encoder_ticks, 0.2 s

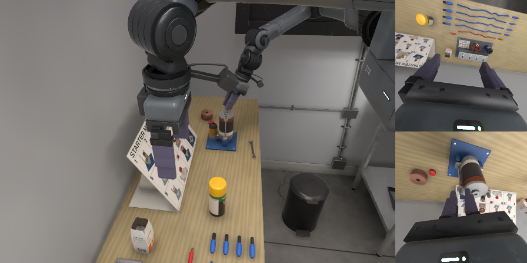R joints 75 75 -98 114 -45 -16 94, 471 -342 168, 39 19 -90, -44 90 0, 20. L joints 141 36 -135 90 -80 39 131, 518 322 479, 0 0 -100, 0 100 0, 94. Torso joints 762. Base. Camera 407 676 797, 15 -78 -60, -99 -17 -3
2903,2903,933,3344,1537,1867,3122,20,3649,2457,508,3071,1135,2488,3540,94,762,0,0,2048

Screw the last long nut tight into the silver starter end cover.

2937,2827,944,3286,1388,1899,3185,20,3649,2457,508,3071,1135,2488,3539,94,762,0,0,2048
